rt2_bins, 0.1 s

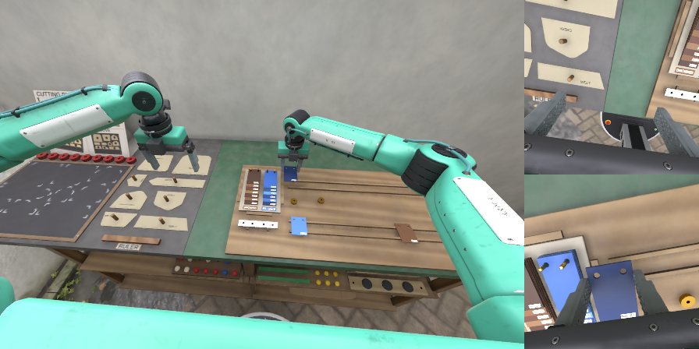R 689 -68 912, 0 -1 -100, 0 -100 1, 53. L 509 286 1073, 0 0 -100, 0 -100 0, 110. Base. Camera 137 8 1449, 69 5 -72, 7 -100 0

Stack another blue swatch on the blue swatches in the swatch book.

0 127 143 126 128 128 128 157 128 128 128 128 128 128 0 128 128 128
